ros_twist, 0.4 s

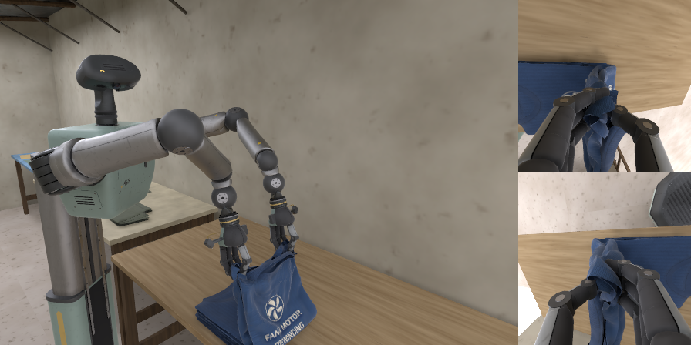R 494 -81 274, 25 -18 -95, -78 55 -31, 6, tips 0 -9 143, 23 8 145, 0 15 147, -23 5 144. L 627 94 276, 25 -19 -95, 77 -56 32, 6, tips 0 7 143, 23 -2 143, 0 -17 148, -23 -9 146. Base. Camera 674 -936 804, -14 96 -24, 99 15 1

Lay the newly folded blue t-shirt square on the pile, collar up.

right_twist: {linear: {x: -0.063, y: 0.044, z: -0.063}, angular: {x: 0.00, y: 0.00, z: 0.00}}
right_gripper: {position: 0.001}
right_thumb: {thumb_x: 0.000, thumb_y: 0.000, thumb_z: 0.000}
right_index: {index_x: 0.000, index_y: 0.000, index_z: 0.000}
right_middle: {middle_x: 0.000, middle_y: 0.000, middle_z: 0.000}
right_ring: {ring_x: 0.000, ring_y: 0.000, ring_z: 0.000}
left_twist: {linear: {x: -0.062, y: 0.044, z: -0.063}, angular: {x: 0.00, y: 0.00, z: 0.00}}
left_gripper: {position: 0.000}
left_thumb: {thumb_x: 0.000, thumb_y: 0.000, thumb_z: 0.000}
left_index: {index_x: 0.000, index_y: 0.000, index_z: 0.000}
left_middle: {middle_x: 0.000, middle_y: 0.000, middle_z: 0.000}
left_ring: {ring_x: 0.000, ring_y: 0.000, ring_z: 0.000}
cmd_vel: {linear: {x: 0.000, y: 0.000}, angular: {z: 0.000}}
